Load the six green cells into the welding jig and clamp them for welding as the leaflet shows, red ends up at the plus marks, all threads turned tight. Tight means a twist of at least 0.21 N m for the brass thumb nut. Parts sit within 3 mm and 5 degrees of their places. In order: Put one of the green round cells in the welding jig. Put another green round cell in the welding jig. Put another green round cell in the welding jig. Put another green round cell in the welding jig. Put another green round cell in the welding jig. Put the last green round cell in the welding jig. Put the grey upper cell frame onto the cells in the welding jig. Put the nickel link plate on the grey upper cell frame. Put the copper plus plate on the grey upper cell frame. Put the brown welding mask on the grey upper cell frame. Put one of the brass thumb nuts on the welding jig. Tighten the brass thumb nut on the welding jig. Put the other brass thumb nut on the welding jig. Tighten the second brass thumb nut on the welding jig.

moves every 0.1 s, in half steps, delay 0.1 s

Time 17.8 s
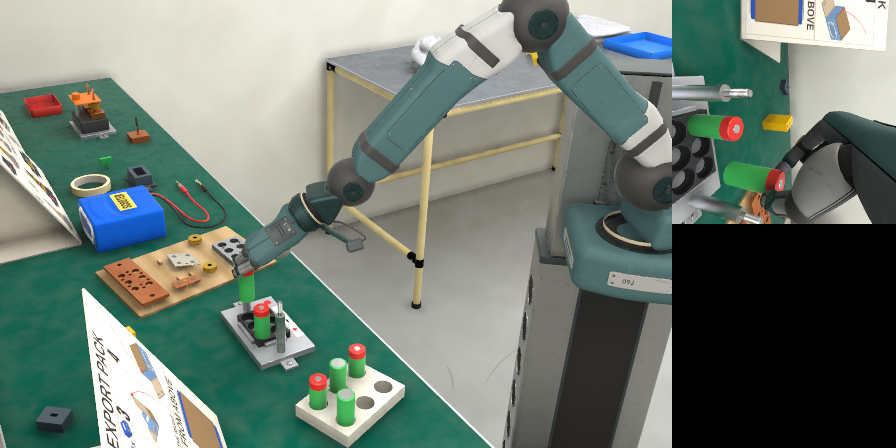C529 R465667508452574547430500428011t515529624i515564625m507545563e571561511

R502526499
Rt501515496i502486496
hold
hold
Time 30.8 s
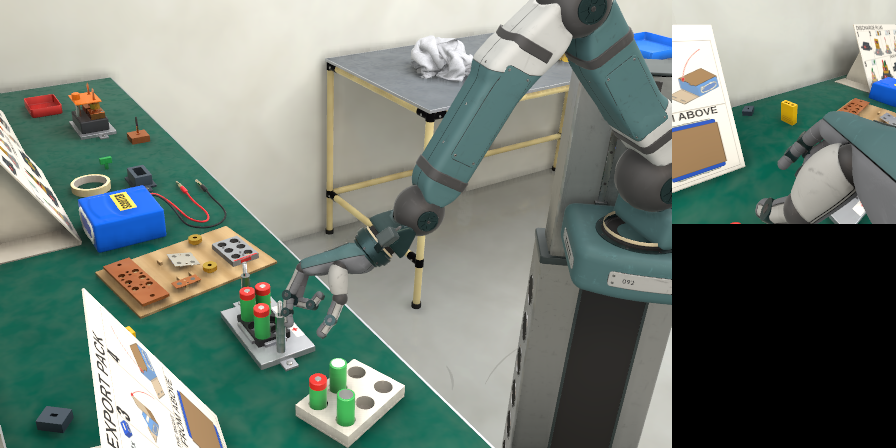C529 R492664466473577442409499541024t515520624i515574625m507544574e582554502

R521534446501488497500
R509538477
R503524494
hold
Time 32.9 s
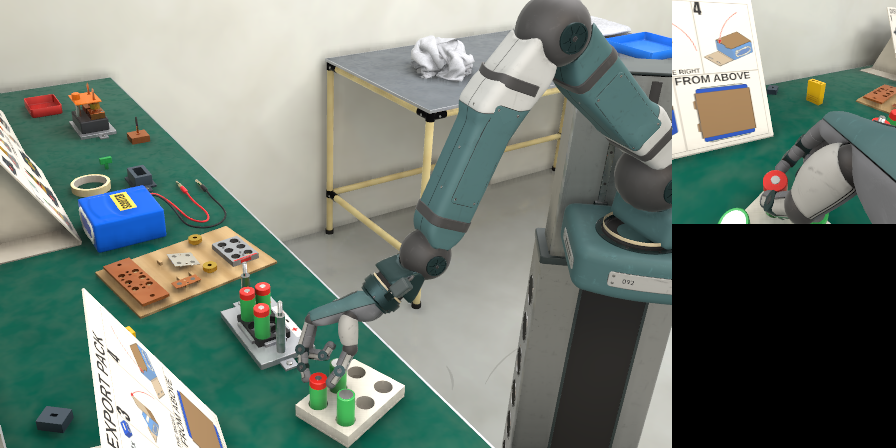C529 R496677456479578440406500534011t515528624i516565625m506544572e574561495

R500420500m500500497
R499414503m500500497
R498416510m500500497
R491424530500506500500
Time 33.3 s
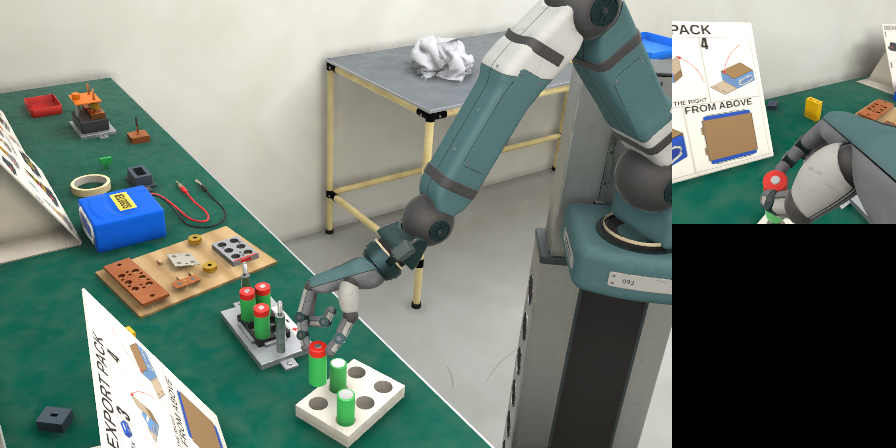C529 R496662457479577441406500534010t515529624i516564625m507544569e585552499

R479436551500512500500m500500497
R471462574500516500500
R465486588500518500500m500500497
R460496597500520500500
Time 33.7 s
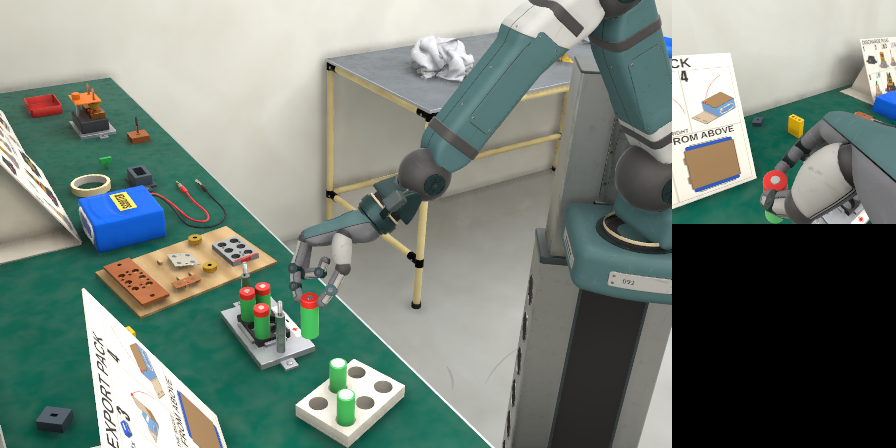C529 R492648467474578442409500541010t515529624i516564625m507544566e593547505

R461500599500520500500
R464504600500520500500m500501499
R465512597500518500500
R470536581500516500500
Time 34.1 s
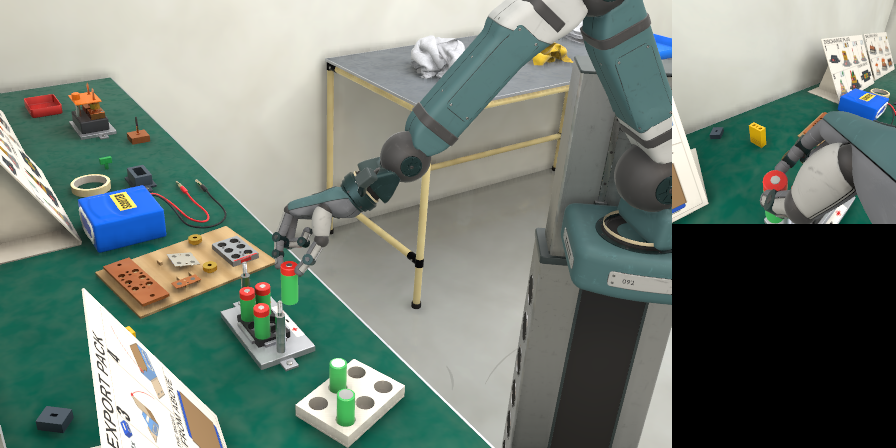C529 R484648487466577447416500554010t515529624i516564625m507544564e590548510

R477560559500512500500
R486576534
R495580516
R501568506
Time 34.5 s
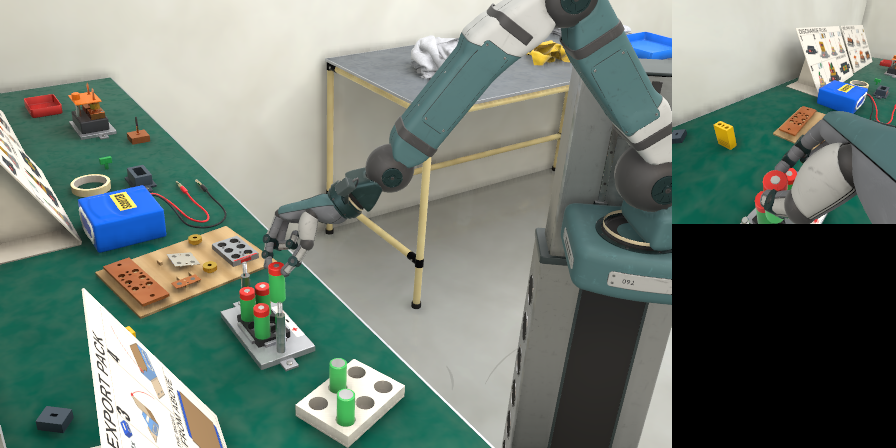C529 R479660500462578450421501561011t515529624i516564625m507545563e580554513

R502548504
R502524504
R501508502
R503500501500500500500
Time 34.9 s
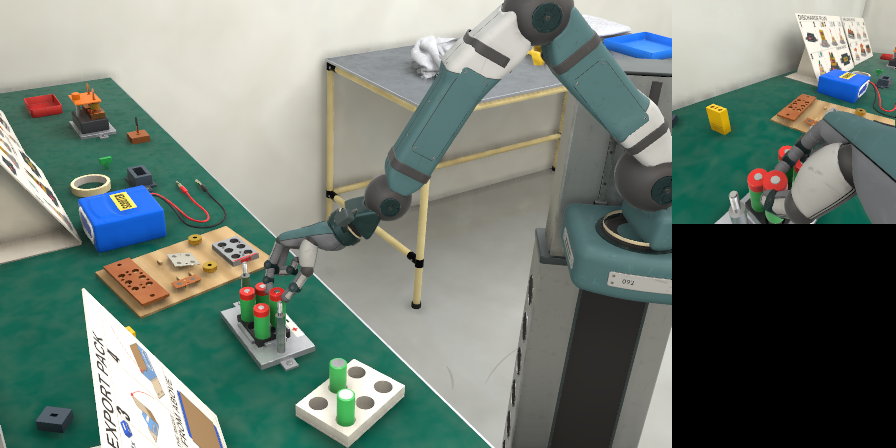C529 R479671501461578450421500562011t515529624i516564625m507545563e573559513

hold
R500500500
R497506499
R496512497
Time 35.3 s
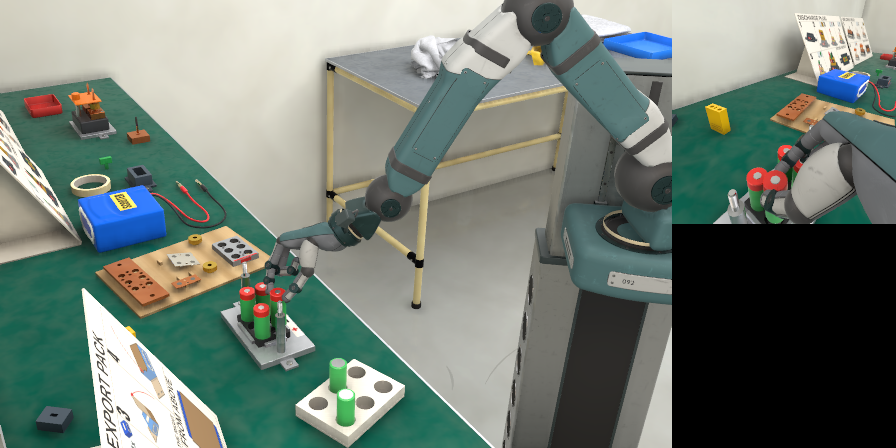C529 R479671501461578450421500562011t515529624i516564625m507545563e573559513

R497516499
R500516500
R500514500
R500516500
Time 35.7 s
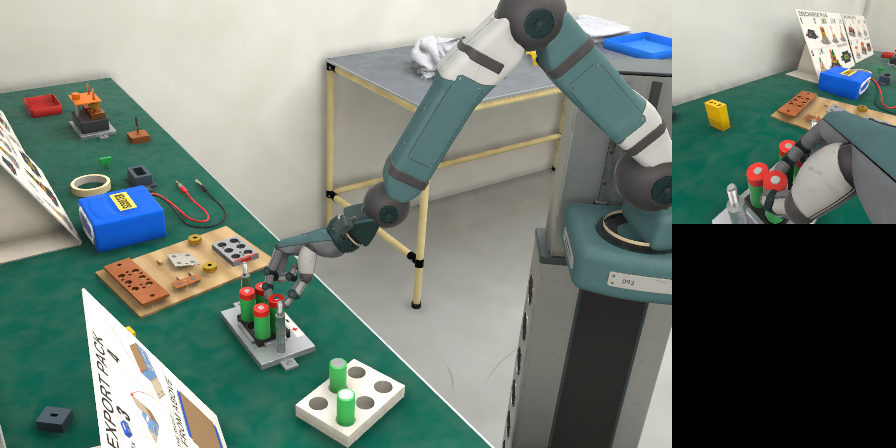C529 R478674501461578450421500562011t515529624i516564625m507545563e570561513

hold
hold
hold
R500502500
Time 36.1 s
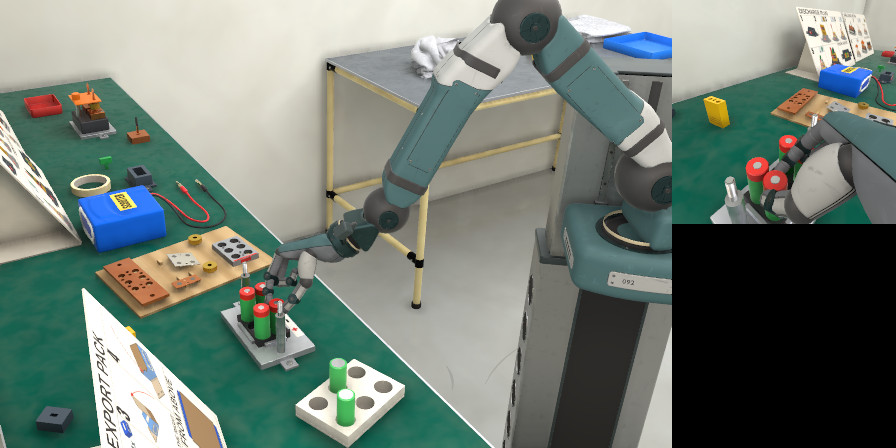C529 R478676501461578450421500561011t515529624i516564625m507545563e569563513

Rt502511497i501489497
Rt500504499i500496499
Rt500499500i500501500
Rt500497500i501503500
Rt500495500i501505500
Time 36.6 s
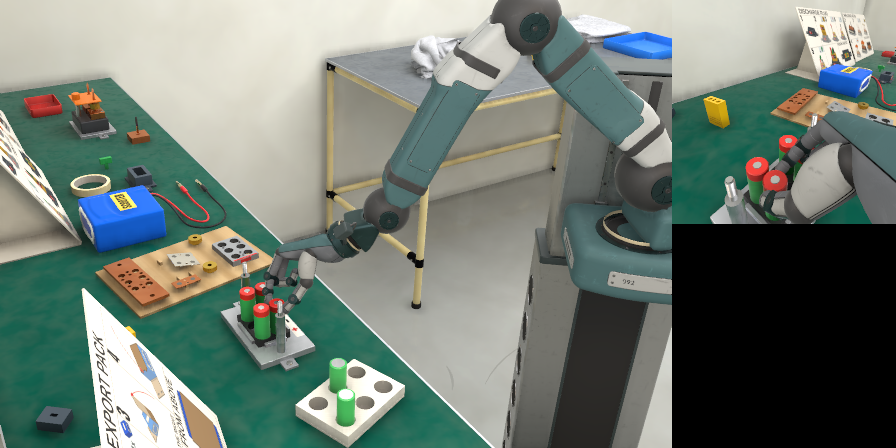C529 R478676501461578450421500561013t516527624i516566626m507545563e569563513

Ri500504500
Rt500498500m500499502
Rt500499500m500499506
R500496500
